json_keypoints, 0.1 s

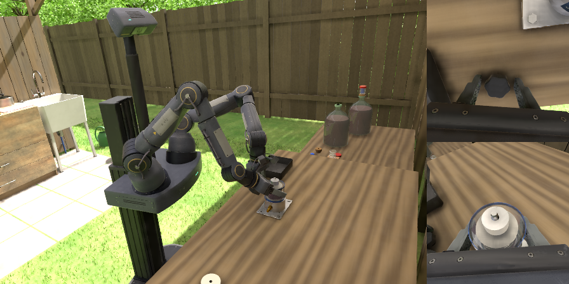R 580 -45 932, 61 55 -57, 67 -74 0, 75. L 473 88 866, 0 0 -100, -41 -91 0, 56. Base. Camera 753 -1051 1560, -36 85 -37, 93 36 -8
{"right": {"points": [507.3, -111.0, 1000.9, 548.6, -9.6, 932.5, 612.0, -80.1, 932.0]}, "left": {"points": [473.1, 88.1, 985.7, 457.0, 53.3, 865.8, 488.5, 122.7, 865.7]}, "base": [0.0, 0.0, 0.000]}

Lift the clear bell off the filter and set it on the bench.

{"right": {"points": [507.4, -111.4, 1011.8, 550.4, -11.9, 943.4, 610.5, -78.7, 943.1]}, "left": {"points": [473.4, 88.6, 997.8, 457.3, 53.8, 877.9, 488.8, 123.2, 877.7]}, "base": [-0.1, -0.1, 0.000]}
